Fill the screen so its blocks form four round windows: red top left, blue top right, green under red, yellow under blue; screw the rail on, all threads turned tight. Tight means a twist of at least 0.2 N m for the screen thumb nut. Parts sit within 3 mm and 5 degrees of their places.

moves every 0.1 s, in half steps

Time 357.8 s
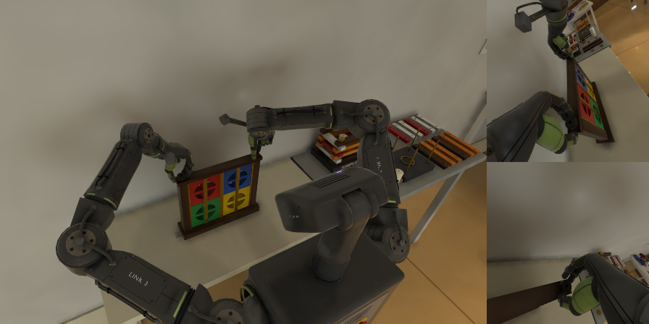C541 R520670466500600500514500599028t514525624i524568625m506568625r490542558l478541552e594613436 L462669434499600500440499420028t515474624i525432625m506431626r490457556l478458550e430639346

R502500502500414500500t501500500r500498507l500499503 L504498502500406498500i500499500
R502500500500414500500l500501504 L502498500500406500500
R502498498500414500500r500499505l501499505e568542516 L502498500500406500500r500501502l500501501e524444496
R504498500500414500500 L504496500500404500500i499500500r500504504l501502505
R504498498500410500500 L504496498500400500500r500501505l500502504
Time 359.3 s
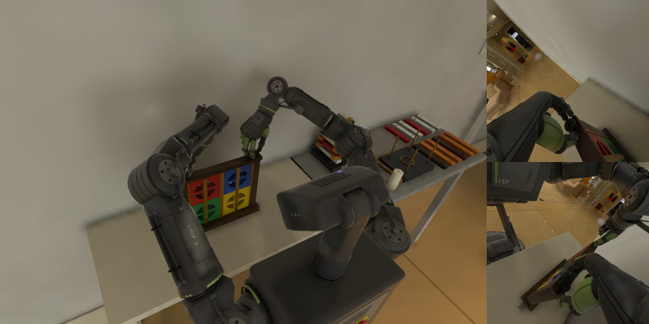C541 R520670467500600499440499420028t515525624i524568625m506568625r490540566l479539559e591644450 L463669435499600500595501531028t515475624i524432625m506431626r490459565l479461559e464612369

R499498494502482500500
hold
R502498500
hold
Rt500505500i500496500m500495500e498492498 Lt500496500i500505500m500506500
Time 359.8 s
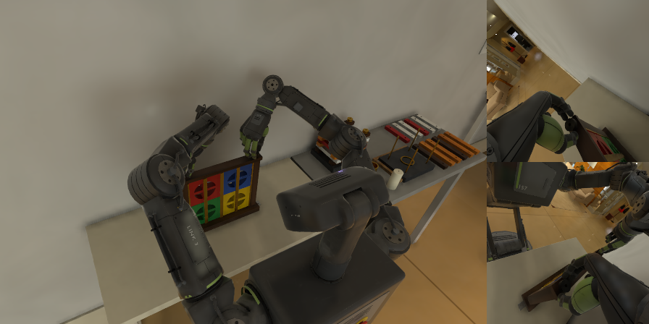C541 R521670466500600500446500416028t515525624i524568625m506568625r490540566l479539559e589644449 L463669434500600500595500531028t515475624i524432625m506431626r490460566l479461559e464612369

R500498496500502500500
R500498496500504500500t500505500i499495500m500495500 L500498496500502500500t500496500i500505500m500506499
R500498498502504500500t500499500i499495500m500495500 L500498496500504500500t500501500i500505500m500506499
R500498498502504500500t501500500i499500500m500499500 L500498496500504500500i500505500m500501499
R502498498500504500500t501507498i499497499m500497498r500500499l500500499 L500498498500504500500i500506500
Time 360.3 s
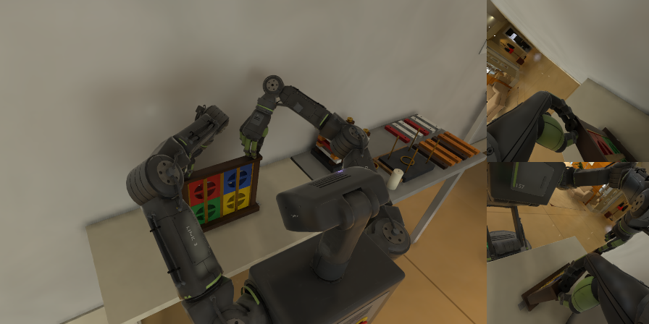C541 R520670466500600500444500417021t515527625i524563626m506563626r490540566l479539559e590643449 L463669434500600500596500529021t515474624i524439626m506437626r490460566l479461559e463612369

R502498500500504500500t501515496i499495498m500495497r500500497l500500497 L502498498500504500500t500494499i499501499m500502499
R500498498500506500500t502518494i499492497m500492496 L502498498500506500500t501488497i499503498m500506498r500499498l500499498
R500498498500512500500t501516495r500500497 L502498498502512500500r500500497l501500497
R500496498500534500500i499492498r500500497l501501498 L500498498502532500500t500489497i499506498l501500497
R500496496500558500500i499491498m499492497r500500497l501501498 L500498498500556500500m499507498r500500497l501500497
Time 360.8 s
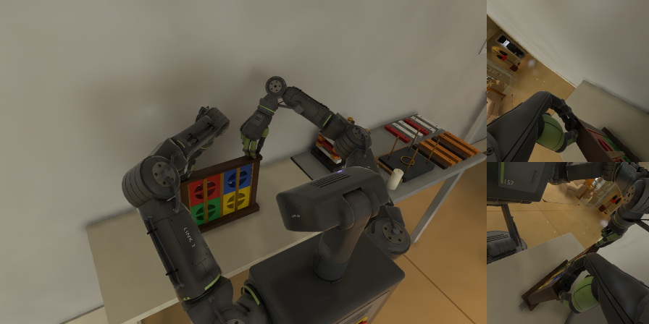C541 R520670466501600500433500426017t515531624i524564625m506563625r490540562l479539556e594643450 L463669434500600500599500515018t516471624i524439625m506438625r490460563l479461557e461611366

R500496496500582502500r500500497l501501498e584494496 L500498498500580500500r500500497e453494448
R500496498500598502500r500500497l500500498 L500498498502596498500l500500498
R500496496500604502500 L500498496502598498500m500506498r500500497l500500498
R498496496500602502500r500501497l500500498e560460477 L500498496502596500500t500487497i499506498m500507497l500500498e436526433
R498496498498598502500 L500498496500594500500t499485496i499507498r500499497l500499498
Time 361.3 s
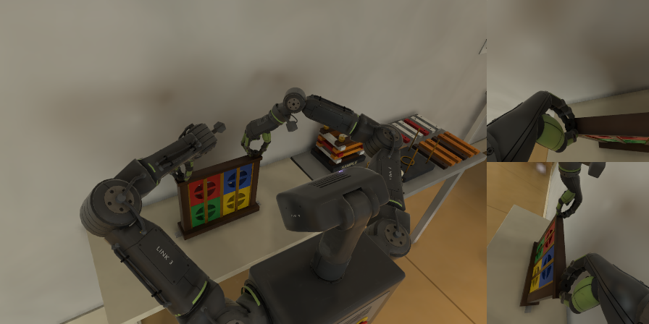C541 R521670466501600501400501506017t514530624i525562625m506562625r491540558l479540553e615638446 L463669435500600500576500435018t516471624i524439625m506438625r491460559l479461553e445614350

R500496498498594502500e516446476 L500498496500592500500t499484496i499508498m500508497
R498496496498592502500t503516496r499501499l500501499 L498498496502590500500m500509496r499499498l500499499
R498496496498592500500 L498498496502588498500r499499499l500499499e459550466
R498498498498594500500 L498498498500588498500
R498498498500598500500t505516495r500502499l500501499 L498498498500590500500e466576505
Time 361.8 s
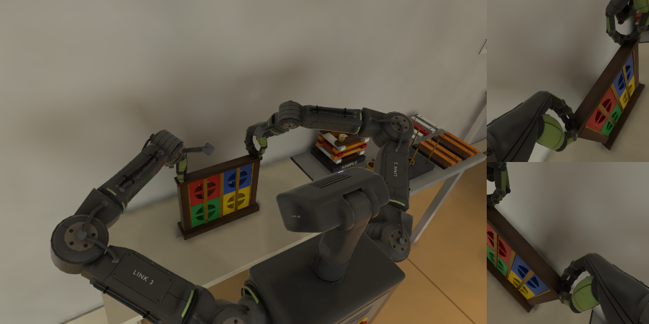C541 R521670466500600499441501581017t513530624i525562625m505562625r490542557l478541551e613624441 L463669434500600500500500400017t516471624i524439626m506438625r490459557l479459551e433627340

R500498498500600500500 L496498496500594498500t498485495i498508497r500499499l500499499
R498498498500600500500e412456480 L496498496500596498500
R500498498500602500500 L496498498500598500500
R500498500498606500500e397470473 L496498498500600500500
R498498500498608500500 L498500498500602498500
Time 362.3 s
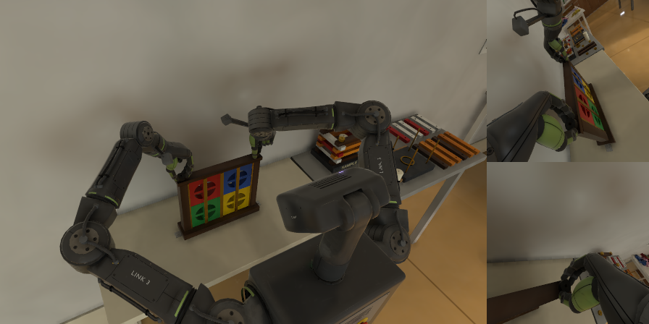C541 R521670466499600500532500595017t514530624i524562625m505561624r490543556l478542551e590613435 L463669434500600500421500439017t517470624i524438626m506437625r490458556l478458551e431641351

R498498500498608498500t504517495i498493497m500495498 L498498498500604500500
R500498500498598498500e414516486 L498498498498594500500t497487496i498511497m500510496r500499500
R500498498498558500500 L500498498498556500500
R500498498500520500500 L500498498
hold
